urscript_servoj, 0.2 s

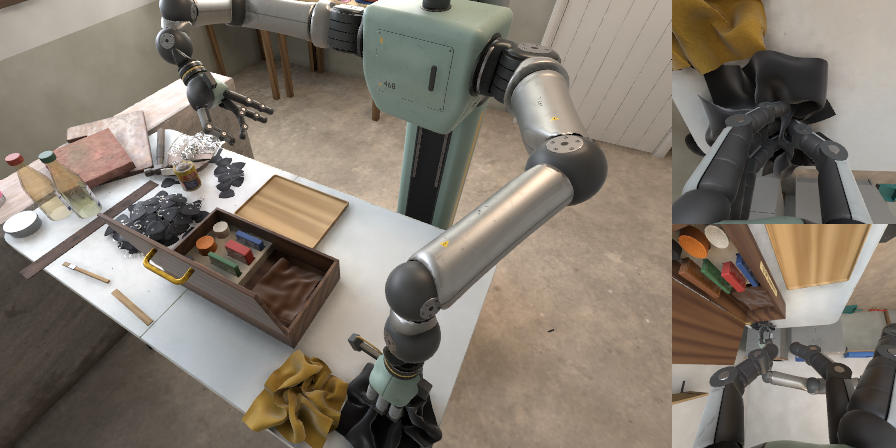R joints 106 73 -88 107 -65 43 -38, 504 -234 261, 8 74 -67, -100 4 -7, 13, tips 0 -16 145, 23 103 129, 0 14 147, -23 103 129. L joints 97 33 -113 58 -71 13 117, 686 340 24, 10 -1 -100, -100 0 -10, 0, tips 0 9 147, 23 -2 147, 0 -9 148, -23 -1 147. Torso joints 585. Base. Camera 885 418 729, -49 -46 -74, -64 77 -4
servoj([1.8467, 1.2681, -1.5280, 1.8671, -1.1419, 0.7488, -0.6557]) # right
rq_move(229) # right
set_thumb([0.000, -0.016, 0.145]) # right
set_index([0.023, 0.103, 0.129]) # right
set_middle([0.000, 0.014, 0.147]) # right
set_ring([-0.023, 0.103, 0.129]) # right
servoj([1.6996, 0.5757, -1.9793, 1.0106, -1.2396, 0.2294, 2.0368]) # left
rq_move(255) # left
set_thumb([0.000, 0.009, 0.147]) # left
set_index([0.023, -0.002, 0.147]) # left
set_middle([0.000, -0.009, 0.148]) # left
set_ring([-0.023, -0.001, 0.147]) # left
set_torso([0.585])
set_base([0.000, 0.000, 0.0000])

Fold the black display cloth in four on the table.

rq_move(228) # right
set_middle([0.000, 0.015, 0.147]) # right
set_thumb([0.000, -0.003, 0.142]) # left
set_index([0.023, 0.002, 0.144]) # left
set_middle([0.000, -0.002, 0.145]) # left
set_ring([-0.023, 0.004, 0.145]) # left
